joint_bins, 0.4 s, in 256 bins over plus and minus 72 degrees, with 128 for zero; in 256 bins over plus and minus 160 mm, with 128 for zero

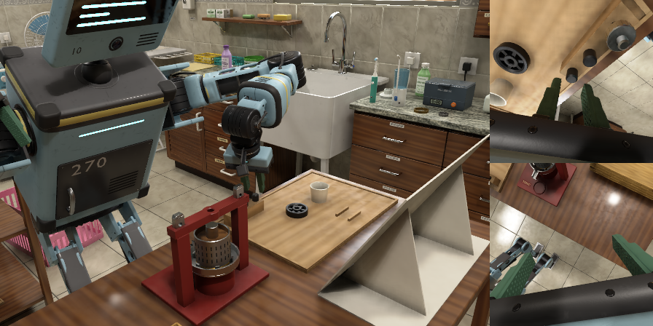R joints 149 73 -69 124 -59 98 -163, 371 -284 324, 30 31 -90, 70 -71 -1, 110. L joints 140 45 -109 121 102 -98 9, 405 254 85, -15 31 -94, -89 -45 -1, 30. Torso joints 352. Base. Camera 1143 -432 577, -69 61 -39, 67 74 -2

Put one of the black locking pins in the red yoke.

128 128 128 128 128 128 128 255 123 128 126 128 123 131 128 69 128 128 128 128
